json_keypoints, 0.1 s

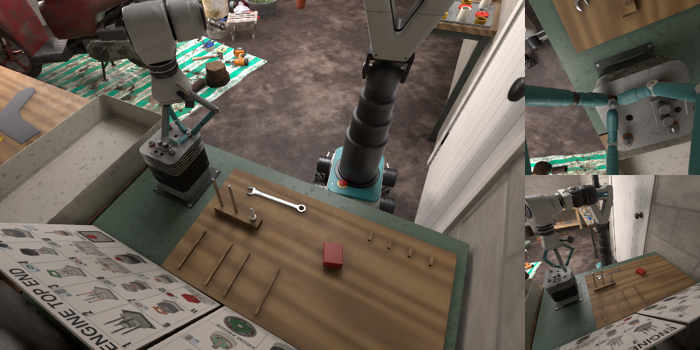R 470 -456 146, 0 0 -100, 49 -87 0, 15, tips 0 -13 166, 12 7 166, -12 7 166. Base. Camera 905 -74 662, -57 -25 -78, -32 94 -7
{"arm": {"points": [469.9, -456.3, 265.9, 461.3, -441.0, 146.0, 478.5, -471.4, 145.9], "thumb": [0.0, -13.1, 165.7], "index": [12.2, 7.0, 166.3], "middle": [-12.5, 7.1, 166.4]}, "base": [0.0, 0.0, 0.000]}

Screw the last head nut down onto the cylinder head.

{"arm": {"points": [470.4, -456.1, 266.4, 453.8, -448.1, 146.5, 486.5, -463.6, 146.4], "thumb": [0.0, -14.0, 166.6], "index": [12.6, 7.4, 166.7], "middle": [-12.8, 7.5, 166.8]}, "base": [0.1, -0.1, 0.000]}
